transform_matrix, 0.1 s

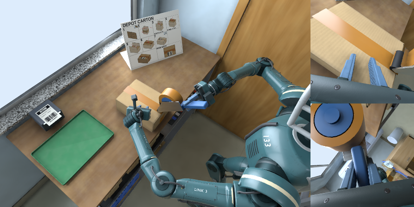R 435 13 271, 33 88 -34, -66 -4 -75, 22. L 638 71 122, 26 -73 -63, -90 -42 12, 30. Base. Camera 289 557 1038, 29 -49 -82, -79 -60 9
right matrix: 0.670 -0.664 0.332 0.435 -0.477 -0.042 0.878 0.013 -0.569 -0.746 -0.345 0.271; gripper: 0.022
left matrix: 0.354 -0.900 0.255 0.638 -0.540 -0.420 -0.730 0.071 0.763 0.121 -0.635 0.122; gripper: 0.030
base: 0.000 0.000 0.000

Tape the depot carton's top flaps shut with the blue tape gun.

right matrix: 0.674 -0.659 0.334 0.411 -0.479 -0.047 0.876 0.013 -0.562 -0.751 -0.347 0.267; gripper: 0.000
left matrix: 0.357 -0.899 0.252 0.638 -0.542 -0.420 -0.728 0.071 0.761 0.124 -0.637 0.120
